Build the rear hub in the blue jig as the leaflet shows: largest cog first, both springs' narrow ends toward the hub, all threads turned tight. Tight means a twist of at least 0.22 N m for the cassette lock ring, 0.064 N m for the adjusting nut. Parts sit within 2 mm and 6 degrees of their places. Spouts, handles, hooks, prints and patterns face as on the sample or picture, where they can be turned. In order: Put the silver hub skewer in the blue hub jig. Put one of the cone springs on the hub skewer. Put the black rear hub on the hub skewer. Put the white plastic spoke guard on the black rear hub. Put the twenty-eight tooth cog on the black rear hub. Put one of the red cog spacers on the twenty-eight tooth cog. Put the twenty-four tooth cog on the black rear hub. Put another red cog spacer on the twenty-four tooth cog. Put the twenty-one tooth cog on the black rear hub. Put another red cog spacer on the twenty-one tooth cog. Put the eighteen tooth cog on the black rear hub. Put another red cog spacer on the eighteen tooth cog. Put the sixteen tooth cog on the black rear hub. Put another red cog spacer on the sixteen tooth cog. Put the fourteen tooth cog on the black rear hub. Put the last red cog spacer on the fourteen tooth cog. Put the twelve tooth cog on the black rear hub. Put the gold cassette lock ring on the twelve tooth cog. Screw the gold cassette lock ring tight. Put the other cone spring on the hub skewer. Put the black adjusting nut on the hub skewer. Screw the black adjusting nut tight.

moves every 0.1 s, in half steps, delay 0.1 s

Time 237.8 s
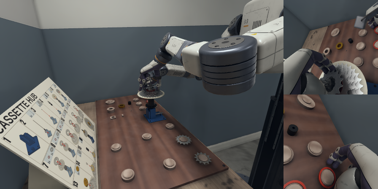C520 R505592487499600500415499553054t515512625i524582626m506581626r490541566l479539559e602557508 L510555423499600502584502446053t515490625i524423625m506420625r490457556l478458551e543515326

Ll500501502
Lr500500502
hold
Lr500501501l501500501
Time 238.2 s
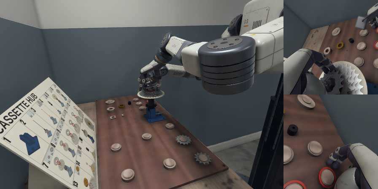C520 R505592487499600500415499553054t515512625i524582626m506581626r490541566l479539559e602557507 L510555423499600502585502447054t515490624i524423626m507419625r490458559l478459553e543516326

hold
L498500501500498500500t500496500
L498500504500496500500l500500501
L498500504500494500500r500500501
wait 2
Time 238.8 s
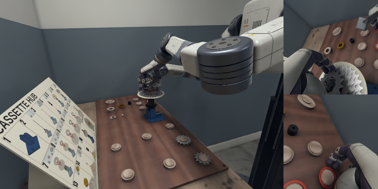C520 R505592487499600500415499553054t515512625i524582626m506581626r490541566l479539559e602557508 L510555424499600502586502449054t515491624i524423626m507420625r490459560l478460554e542516327

Lt500505500i500501500m500501500l501500500
Li500501500m500501500
Lt499505500i499500500m500501500
Lt499504500i500499500m500501500
